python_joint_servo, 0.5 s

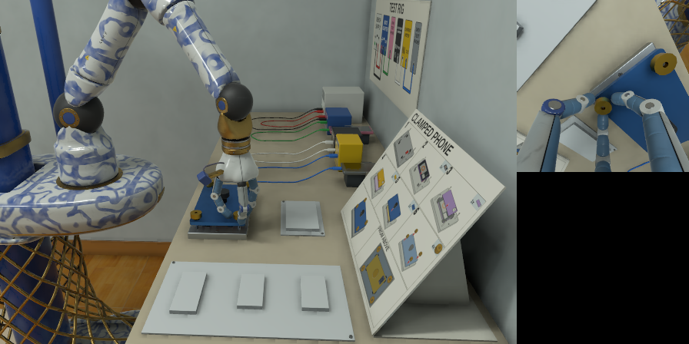R joints 1 28 -25 113 19 42 -146, 451 -151 57, 1 2 -100, -32 95 1, 29, tips 0 -22 146, 20 12 147, -20 12 146. Torso joints 486. Base. Camera 532 -991 505, -4 92 -38, 100 4 -1
arm.servo_j([0.021, 0.497, -0.436, 1.977, 0.332, 0.735, -2.552])
arm.gripper.move(0.029)
arm.move_thumb(0.000, -0.022, 0.146)
arm.move_index(0.020, 0.012, 0.147)
arm.move_middle(-0.020, 0.012, 0.146)
torso.move(0.486)
base.move(0.000, 0.000, 0.000)

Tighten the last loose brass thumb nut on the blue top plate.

arm.servo_j([-0.079, 0.520, -0.557, 1.979, 0.411, 0.752, -2.209])
arm.gripper.move(0.004)
arm.move_thumb(0.000, 0.004, 0.133)
arm.move_index(-0.011, -0.006, 0.127)
arm.move_middle(0.010, -0.006, 0.127)
